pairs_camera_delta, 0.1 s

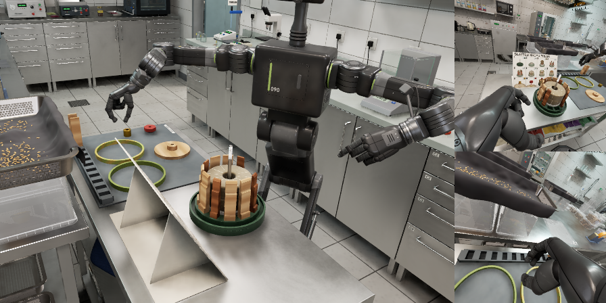R -382 -117 1349, -8 95 29, -99 -6 -9, 22, tips 15 28 124, 23 65 125, 6 66 125, -10 40 66, -21 39 60. L 344 -1 1041, -43 35 83, 83 -22 52, 43, tips 15 -7 124, 15 -86 125, 6 -44 74, -10 -40 66, -22 -39 59. Base. Camera 741, 5 -89 -45

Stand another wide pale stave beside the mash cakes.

R: position x=-56 y=-12 z=+37 rotation rx=-0.6 ry=+13.6 rz=+7.4 grip=+1 thumb thumb_x=+0 thumb_y=+0 thumb_z=+0 index index_x=+0 index_y=+0 index_z=+1 middle middle_x=+0 middle_y=+0 middle_z=+0 ring ring_x=+0 ring_y=+0 ring_z=+0 little little_x=+0 little_y=+0 little_z=+0 | L: position x=+0 y=+0 z=+0 rotation rx=+0.0 ry=+0.0 rz=+0.0 grip=-1 thumb thumb_x=+0 thumb_y=+0 thumb_z=+0 index index_x=+0 index_y=+0 index_z=+0 middle middle_x=+0 middle_y=+0 middle_z=+0 ring ring_x=+0 ring_y=+0 ring_z=+0 little little_x=+0 little_y=+0 little_z=+0 | base forward=+0 left=+0 turn_left=+0.0
